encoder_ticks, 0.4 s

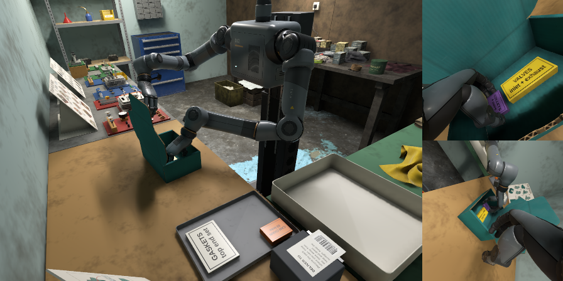R joints 22 57 -20 115 85 -69 -61, 545 -191 166, 34 2 -94, -6 100 0, 42, tips 17 17 124, 26 76 125, 6 76 125, -15 76 121. L joints 17 27 -49 104 -2 -76 62, 537 80 22, 0 1 -100, -100 -7 0, 45, tips 18 -10 124, 26 -71 125, 6 -71 125, -14 -65 121. Torso joints 692. Base. Camera 797 857 597, -42 -76 -50, -86 50 -5
2300,2696,1817,3361,3010,1259,1354,42,17,17,124,26,76,125,6,76,125,-15,76,121,2247,2353,1493,3234,2030,1187,2750,45,18,-10,124,26,-71,125,6,-71,125,-14,-65,121,692,0,0,2048

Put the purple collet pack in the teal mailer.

2301,2695,1817,3359,3010,1258,1353,42,17,18,124,26,76,125,6,76,125,-15,76,121,2244,2352,1491,3229,2026,1194,2753,49,17,-7,124,26,-74,125,6,-74,125,-14,-68,121,692,0,0,2048
